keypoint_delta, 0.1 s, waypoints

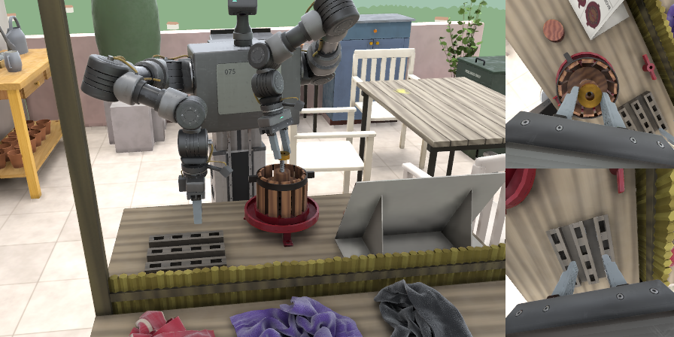R -159 651 1165, 0 100 0, 9 0 -100, 47. L 80 551 1357, 20 97 -16, -60 0 -80, 41. Base. Camera 802, -1 41 91, 100 2 0

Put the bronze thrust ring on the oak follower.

R500499500 L500511501507500509495500493 B500500500
